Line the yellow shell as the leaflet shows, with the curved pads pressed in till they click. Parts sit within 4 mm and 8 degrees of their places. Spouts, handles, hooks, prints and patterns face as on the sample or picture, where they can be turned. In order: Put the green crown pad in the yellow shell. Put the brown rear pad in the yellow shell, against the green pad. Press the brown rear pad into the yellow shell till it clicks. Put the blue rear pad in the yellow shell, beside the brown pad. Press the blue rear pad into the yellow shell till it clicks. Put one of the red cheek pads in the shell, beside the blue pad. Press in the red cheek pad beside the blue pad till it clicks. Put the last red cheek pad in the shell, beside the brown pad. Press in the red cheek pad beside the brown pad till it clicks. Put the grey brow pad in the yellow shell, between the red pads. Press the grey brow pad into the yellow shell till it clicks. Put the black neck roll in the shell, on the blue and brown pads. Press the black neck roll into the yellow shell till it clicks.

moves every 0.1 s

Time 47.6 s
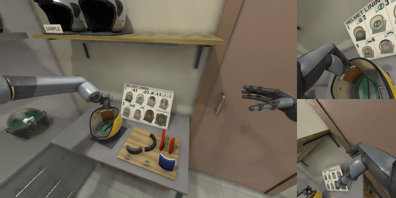C534 R596559335413524544543490590096t517487622i529606623m506607625r482607621e605612228 L436611388499599510505510401000t516461623i524450625m506450624r487459562e399529287

L500506499i500498500
L500506500i500498500
L499506500i500500499m500504500
L499508499t500497499m500504500
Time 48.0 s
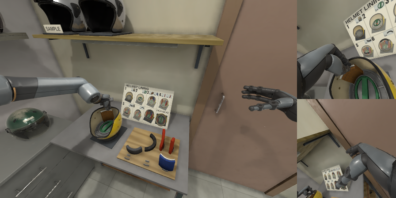C534 R596559335413524544543490590096t517487622i529606623m506607625r482607621e605612229 L436612388499599510505510401000t516461623i524450625m506450624r487459562e400530287

L499510499t501494498i500502499m500505499
L498512498r500500501
L498514498
L498516497t502493498
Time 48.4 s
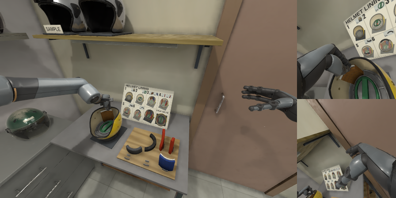C534 R596559335413524544543490590096t517487622i529606623m506607625r482607621e605612229 L436613389499599511505511401000t516461623i524453624m506452624r487459562e399531288

L497518497i500501500r500500501
L497520497t502493499
L497522497
L497525497t502492499i500503499
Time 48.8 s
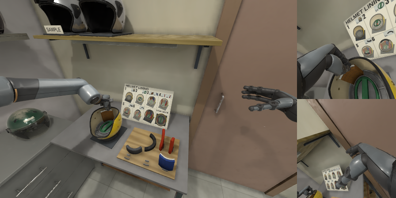C534 R596559335413523544543490590096t517487622i529606623m506607625r482607621e605612230 L435613389499599512505512401000t516460623i524451624m506452624r487459563e399531289

L496527498
L496529498
L498504504499500500500
hold
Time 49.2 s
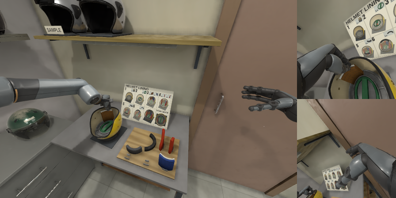C534 R596559335413523544543490590096t517487622i529606623m506607625r482607621e604612230 L435612389499599512505512401000t516459624i524451624m506452624r487459563e399531288

L499506504
hold
hold
L499506502500500500500
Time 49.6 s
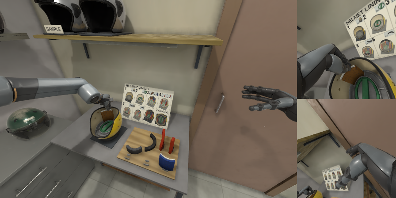C534 R596558335413524544543490590096t517487622i529606623m506607625r482607621e605612229 L436612389499599512505512401000t516461624i524453624m506453624r487459563e399531288

hold
L499506501499500500500
L500505500498500500500
L500503500497500500500
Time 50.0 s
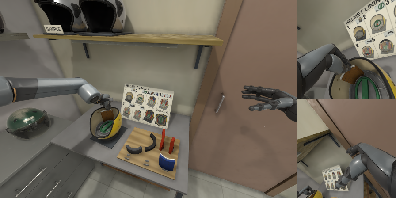C534 R596558335413524544543490590096t517487622i529606623m506607625r482607621e605612229 L436612389500599512505512401000t516460624i524453624m506453624r487459563e399531288

L500500500
L500500500
L500500500
hold
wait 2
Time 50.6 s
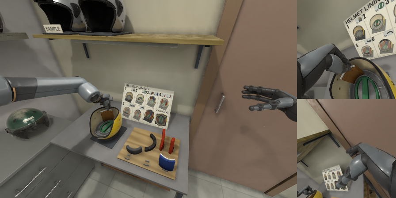C534 R596559335413524544543490590096t517487622i529606623m506607625r482607621e605612229 L436612388500600509505509401000t516460624i524451624m506452624r487459563e399531287

L500501498501499501500
L500501497
L499503498
L498506498m500505498
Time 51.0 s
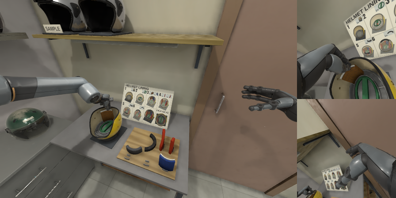C534 R596559335413524544543490590096t517487622i529606623m506607625r482607621e605612228 L436612388499599511505511401000t516459624i524451624m506451625r487459563e399530287

L498508498
L498510498
L498512498
L497515498
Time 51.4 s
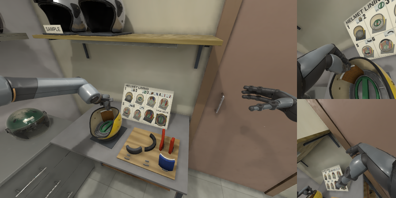C534 R596559335413524544543490590096t517487622i529606623m506607625r482607621e605612229 L435612388499599512505512401000t516459624i524451624m506452624r487459563e399530287

L497517498
L497519498
L496521498
L496523497
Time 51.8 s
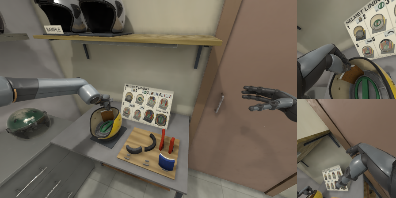C534 R596559335413523544543490590096t517487622i529606623m506607625r482607621e604612229 L435613389499599512505513401000t517459624i524452624m506452624r487459563e399531288

L496525497
L495528497
L495530497
L495532498
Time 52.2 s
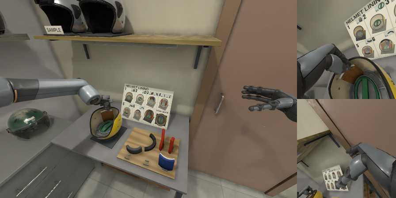C534 R596559336413523544543490590096t517487622i529606623m506607625r482607621e604612230 L435613389499599513505513401000t516459624i524451625m506451624r487459563e399531289

L494534498
L498504504499500500500
hold
Lt501493498
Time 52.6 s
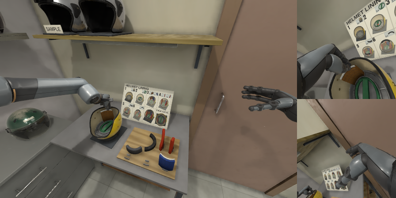C534 R596559335413524544543490590096t517487622i529606623m506607625r482607621e605612229 L436612389499599513505513401000t516461624i524452624m506454624r487459563e399531287

hold
hold
hold
L499506501498500500500
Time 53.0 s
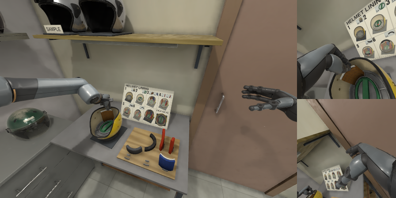C534 R596558335413524544543490590096t517487622i529606624m506607625r482607621e605612229 L436612389499599513505513401000t517461624i524452624m506453624r487459563e399531287

L500504500496500500500
L500500500
L500495500
L500495500
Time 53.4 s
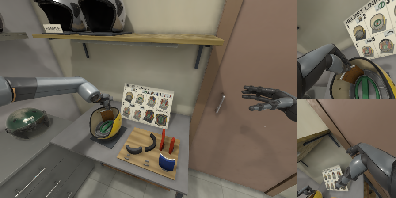C534 R596559335413524544543490590096t517487622i529606623m506607625r482607621e605612228 L436611388499600509505509401000t516460624i524451624m506453624r487459563e399531287

Lt501499500i500499500m500498500
Li500498500m500496500r500500502
hold
L500500500t501497499r500501503
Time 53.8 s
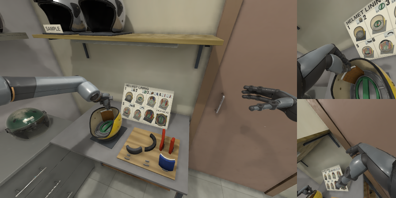C534 R596559335413524544543490590096t517487622i529606623m506607625r482607621e605612228 L436611388499600510505510401000t516462624i524451624m506450624r487459565e399531287

Lt501496499i500496501
L502498499500503500500t501499499i500495501m500497500
L503498499500507500500t501503499i501491500m500493500
L503501499500508500500t501507499i501489500m500490500
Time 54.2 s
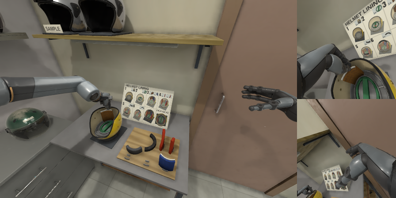C534 R596559335413524544543490590096t517487622i529606623m506607625r482607621e605612229 L437610388500600510500510400000t516462624i524448625m506447624r487460566e398531286

L502503499500507500500i501489501
L501504499500504500500i501493500
L500504499
L500505497
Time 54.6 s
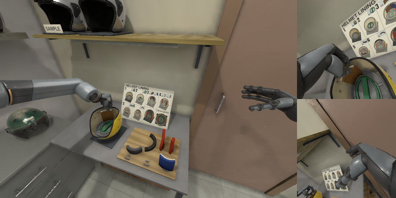C534 R596559335413524544543490590096t517487622i529606623m506607625r482607621e605612228 L437612388500600510494510401013t517468623i525439625m506439624r487460566e397533286

L500505497
L500505497
L500504497
L500503498
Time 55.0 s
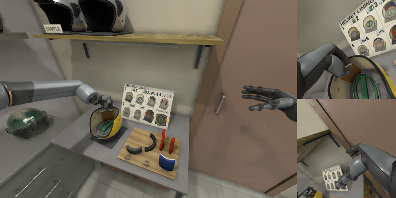C534 R596559335413524544543490590096t517487622i529606623m506607625r482607621e605612228 L437613386500600510494510401013t517468623i525438625m506439624r487460566e397533285

L500502499m500499500
L500502499
hold
Lm500499501
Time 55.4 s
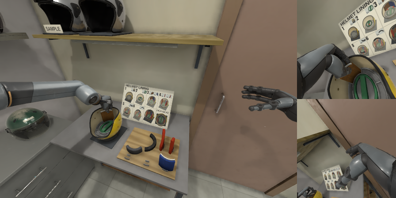C534 R596559335413524544543490590096t517487622i529606623m506607625r482607621e605612229 L437614386500600510494510401013t517468623i525438625m506439624r487460566e396533285

hold
Lt500498501i500503500m500501501
Lt500496500i499505500m500504500
L499502500t500496500i499506500m500505500
L499503499t500495500i499506500m500505500
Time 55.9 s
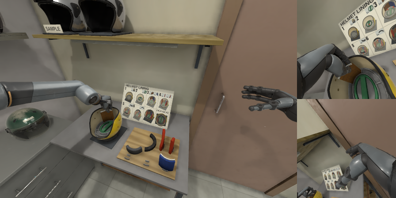C534 R596559335413524544543490590096t517487622i529606623m506607625r482607621e605612228 L437614386500599510494510401006t517465623i524442625m506442625r487460566e396533285

Lt500496500i500500499m500499500
Lt500496500m500499500
Lt500495500i500499499
Lt500499500i500503500m500501500
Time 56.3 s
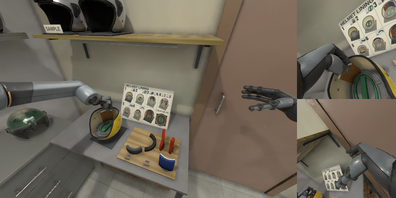C534 R596559335413524544543490590096t517487622i529606623m506607625r482607621e605612229 L437614386500599510494510401003t517461624i525441625m506442625r487460566e396533285

Lt501496498i500506499m500504499r500500499
Lt501493497i499507498m500506498r500500497
L499502498t501491496i499507497m500506497
L499502496r500500497
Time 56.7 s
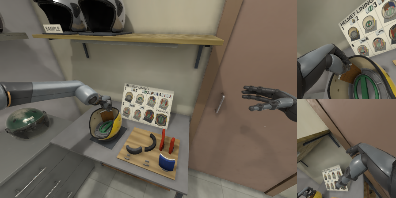C534 R596559335413524544543490590096t517487622i529606623m506607625r482607621e605612228 L437614386500599510494510401000t517458622i524443624m506443624r487460564e396533285

L499502495r500500497
L499502495t501494498i499507498m500507497r500500497
Lr500500497
Lr500500497
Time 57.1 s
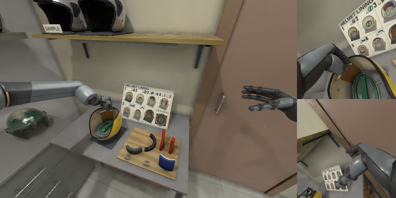C534 R596559335413524544543491590096t517487622i529606624m506607625r482607621e605612228 L437614385500599510494510401000t517456622i524442625m506442625r487460561e396533284

hold
Li499509497r500499498
hold
Lt501497499i499506498m500506498
L500502498t500499500i500502500m500502500r500501500
L500501500t500501500i500499500m500499500r500501501
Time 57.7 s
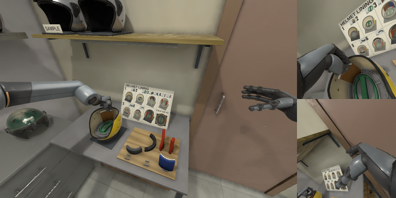C534 R596559335413524544543490590096t517487622i529606623m506607625r482607621e605612228 L437614385500599510494510401000t517457622i524442625m506442625r487459558e396533284

L499501500t500501500i500498500m500498500
L499500501t500502500i500498500m500497500
L500497503t500502500i500497500m500496500
L500495503t500506500i500496499m500494500r500500502
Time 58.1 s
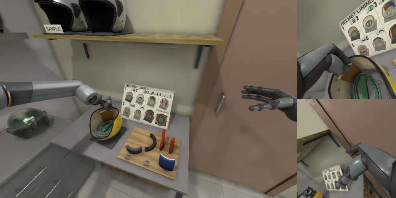C534 R596559335413524544543490590096t517487622i529606623m506607625r482607621e605612229 L437613386500600510494510401003t517459622i525440625m506440625r487460559e396533285

L500492502t500508501m500495500r500500504
L500490501t500507501i500498500r500500505
L501489500t500505501m500501500r500500505
L500491500r500500504
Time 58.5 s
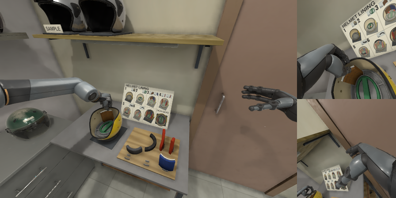C534 R596559335413524544543490590096t517487622i529606623m506607625r482607621e605612228 L437610386500600510494510401014t517466623i525437625m506435625r487460563e396532285

L500495500t500502500i500501500
Lm500501500
Lt500501500
hold
L500500500501500500500e502495500
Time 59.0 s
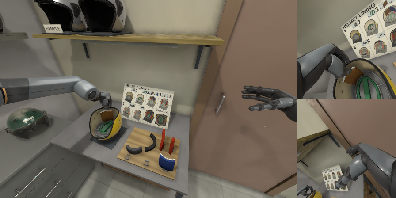C534 R596559335413524544543490590096t517487622i529606623m506607625r482607621e605612228 L437608386500600510494510401015t517468623i525438625m506437625r487460566e396532284

L500503500506497501500e503491499
L500505500511495501500
L500507499512497500500
L500508498511499500500
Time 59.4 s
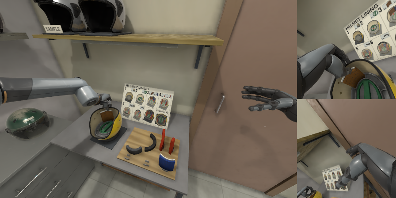C534 R596559335413524544543490590096t517487622i529606623m506607625r482607621e605612228 L437610387499597522498522403015t517468623i525438625m506437625r487460566e397529284

L500507498508500500500
L499506499506500500500
L499505500
L500504500
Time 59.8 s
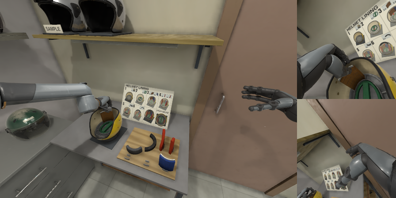C534 R596559335413524544543490590096t517487622i529606623m506607625r482607621e605612228 L437613386499595531498531405015t517468623i525438625m506437624r487460566e395531283

hold
hold
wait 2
Li500502500
L500501500t500496500i499506499m500504500
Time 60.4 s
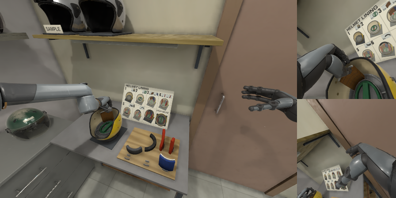C534 R596559335413524544543490590096t517487622i529606623m506607625r482607621e605612229 L437613387499595531498531405014t517468623i525438625m506438624r487460566e395531283

L500500499
L500500499t500496500i499506500m500504500
L500500499t500496500i500504500m500504500
Lt500496500i500504500m500504500
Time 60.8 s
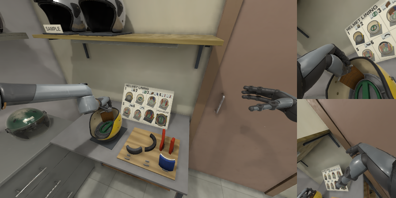C534 R596559335413524544543490590096t517487622i529606623m506607625r482607621e605612228 L437613386499595531498531405004t517464623i524444625m506442624r487460566e395531283

L500501500t500496500i500504500m500504500
Lt500496500m500505500
Lt500498499i500501499m500500499
Lt501493497i500503498m500501498r500499499
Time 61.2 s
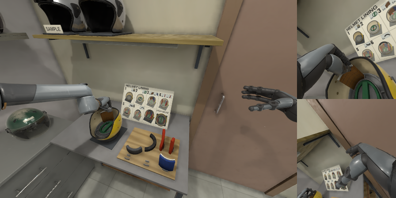C534 R596559335413524544543490590096t517487622i529606623m506607625r482607621e605612229 L437613386499595531498531405000t517462624i524447625m506447625r487460566e395531283

Lt501489496i500505498m500502498r500500497
Li500505498m500503498
Lm500503499r500500497
Li500506498m500503499r500500497
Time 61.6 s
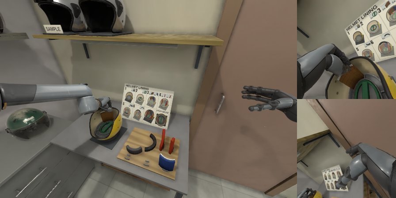C534 R596559335413524544543490590096t517487622i529606623m506607625r482607621e605612228 L437614386499595531498531405000t516461623i524447624m506447623r487460563e395531283

L499499500t502490497r500500497
Lm500503499r500500497
L500498499r500500497
hold
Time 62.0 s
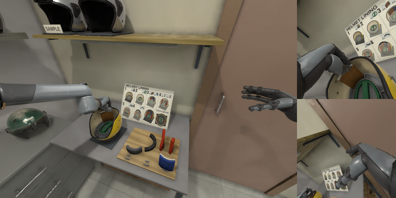C534 R596559335413524544543490590096t517487622i529606623m506607625r482607621e605612228 L437613385499595531498531405000t517460623i524447625m506447624r487460559e395531283

hold
L500499500t501492498i500505498r500499499
Lt500497499i500502499m500501499r500499500
Lt500501500i500499500m500499500r500500501
L500497500i500498500m500498500
L500495500499500500500t500501499i500498500m500497500
L500493501497500500500t500502499i500497500m500497500
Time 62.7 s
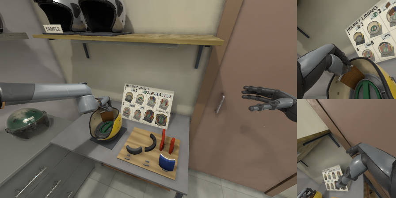C534 R596559335413524544543490590096t517487622i529606623m506607625r482607621e605612228 L437612386499595531498531405000t517462623i524446625m506446623r487460559e395530282

L500492501494500500500t500506500i501492500m500494500r500500501e508489502
L501492501493500500500m500494501r500500504e509488503
L501493502495500500500m500495501r500500506
Lt500502500m500497501
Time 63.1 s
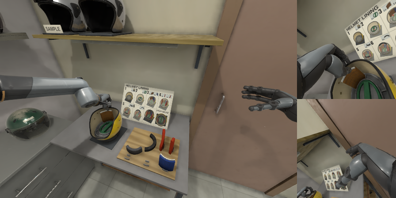C534 R596559335413524544543490590096t517487622i529606623m506607625r482607621e605612228 L437609386499597523498523403012t517467623i525438624m506439624r487460563e398526283

Lr500500504
hold
Lt500504500i500497500m500497500
L501498499t500509500i501492500m500491500
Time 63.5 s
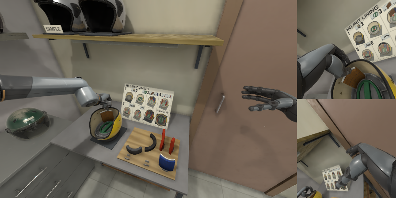C534 R596559335413524544543490590096t517487622i529606623m506607625r482607621e605612228 L437609386499597522498522403015t517469623i525437624m506438624r487460566e398526283

L502497498500499499500t500512500i501489500m500489500
L504494494500495498500
L507491490500491498500
L513489484501486498500
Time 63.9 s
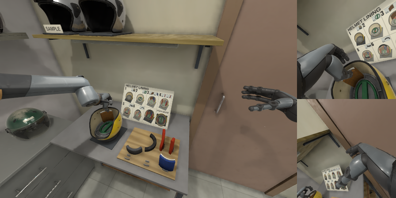C534 R596559335413524544543490590096t517487622i529606623m506607625r482607621e605612228 L439607384500597522503522403036t517479623i526427625m506427624r487460566e398525282

L518489479501482497500
L521488476501478496500
L523487475502476496500
L524488475502476496500
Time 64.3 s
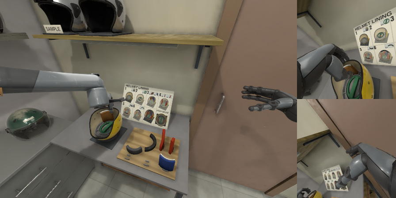C534 R596559335413524544543490590096t517487622i529606623m506607625r482607621e605612228 L447601374498597525536524410037t516480623i526426625m506427624r487460566e401520283

L525488476502475496500
L526489477502475496500e529489515
L527489479502475497500
L528489480502475497500
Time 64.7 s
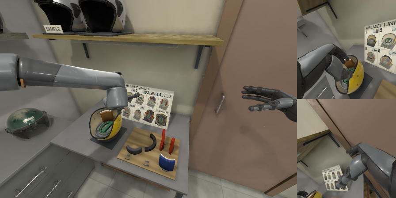C534 R596559335413524544543490590096t517487622i529606623m506607625r482607621e605612228 L456597365495596527564524427038t516480623i526426625m506427624r487460566e412516288

L528489482503475497500
L529489484503475498500
L529490484502475498500
L526491486502477499500
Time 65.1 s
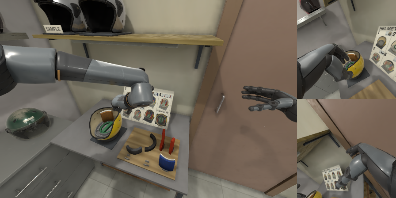C534 R596559335413524544543490590096t517487622i529606623m506607625r482607621e605612228 L468592358488595529587524457038t516481623i526426625m506427624r487460566e428515295

L522493489503481499500
L515495492502487499500e523500504
L510497495501492499500e517497500
hold
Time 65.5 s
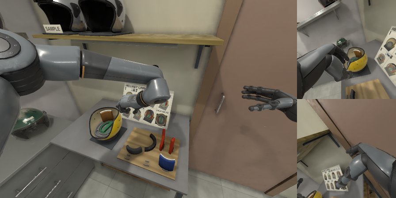C534 R596559335413524544543490590096t517487622i529606624m506607625r482607621e605612228 L477588353482594529596523483038t516481623i526426625m506427624r487460566e438515297

L501500499500499500500
hold
hold
hold
L502501499499500499500
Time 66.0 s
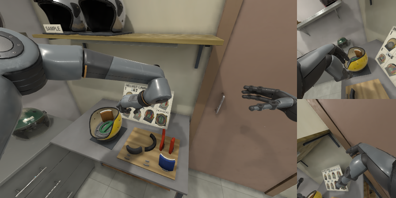C534 R596559335413524544543490590096t517487622i529606623m506607625r482607621e605612228 L477588353482594528596523484038t516481623i526426625m506427624r487460566e439515297

L506504497498501497500
L513509494496502494500
L520513490493503491500e501503502
L529516485491504487500e501504503
